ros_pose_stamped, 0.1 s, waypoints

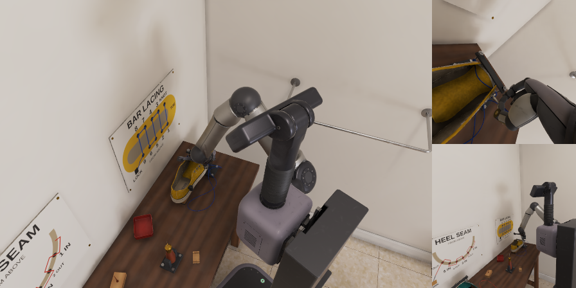R 440 -130 104, -3 -2 -100, 48 -88 0, 0, tips 15 32 91, 16 43 92, 6 38 52, -8 37 47. Base. Camera -161 426 1098, 48 -49 -73, -71 -71 0
pose: {position: {x: 0.4401, y: -0.1295, z: 0.1035}, orientation: {x: 0.968, y: 0.249, z: -0.018, w: 0.005}}
gripper: {position: 0.0000}
thumb: {thumb_x: 0.0154, thumb_y: 0.0324, thumb_z: 0.0909}
index: {index_x: 0.0162, index_y: 0.0428, index_z: 0.0918}
middle: {middle_x: 0.0057, middle_y: 0.0375, middle_z: 0.0524}
ring: {ring_x: -0.0083, ring_y: 0.0366, ring_z: 0.0466}
base: {forward: 0.0000, left: 0.0000, turn_left: 0.000}

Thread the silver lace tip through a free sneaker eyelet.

pose: {position: {x: 0.4479, y: -0.1262, z: 0.1018}, orientation: {x: 0.968, y: 0.250, z: -0.013, w: 0.003}}
gripper: {position: 0.0002}
thumb: {thumb_x: 0.0183, thumb_y: 0.0463, thumb_z: 0.0820}
index: {index_x: 0.0196, index_y: 0.0300, index_z: 0.0818}
middle: {middle_x: 0.0057, middle_y: 0.0376, middle_z: 0.0527}
base: {forward: -0.0005, left: -0.0001, turn_left: 0.000}
